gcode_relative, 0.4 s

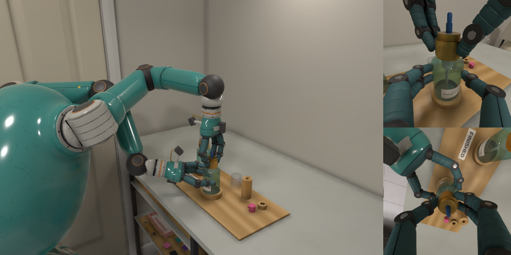R 355 -429 133, 0 1 -100, 100 6 0, 28, tips 0 -23 145, 12 20 146, -12 23 146. L 352 -428 73, 62 -75 -23, -77 -64 -1, 50, tips 0 34 146, 12 -33 146, -12 -33 146. Camera -326 -880 533, 75 57 -33, 61 -80 -1

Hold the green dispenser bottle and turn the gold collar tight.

T1 G91 G1 X1.3 Y0.0 Z-0.5 A-0.3 B0.4 C-30.0 S13.2
T1 M100 (thumb) 0.0 -6.0 3.0
T1 M100 (index) 0.0 3.6 0.8
T1 M100 (middle) 0.0 4.5 1.8
T2 G91 G1 X0.0 Y0.0 Z0.0 A0.0 B0.0 C0.0 S34.9
